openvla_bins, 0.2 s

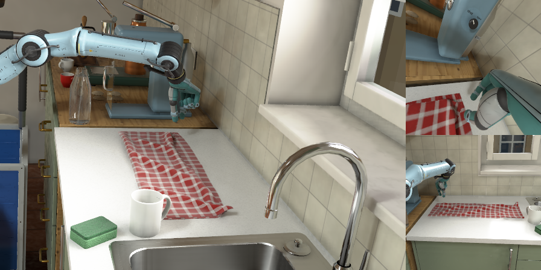R -85 -67 2009, -8 95 29, 47 -22 86, 14, tips 18 33 148, 18 78 149, 7 51 88, -12 48 79, -25 46 71. Camera 711, 11 -93 -34

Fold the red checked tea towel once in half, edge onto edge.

129 131 128 133 107 112 31 128 128 128 128 128 128 128 128 128 128 128 128 128 128 128
